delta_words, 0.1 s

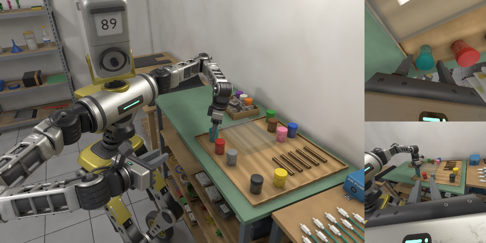R -82 437 553, 61 17 77, 79 0 -62, 21. L 114 642 982, -17 98 4, -22 0 -98, 61. Base. Camera 705, -2 51 86, 100 5 0

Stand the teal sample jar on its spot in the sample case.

R right 0 L left 1 up 1 ccw 1 close 23 B500500500
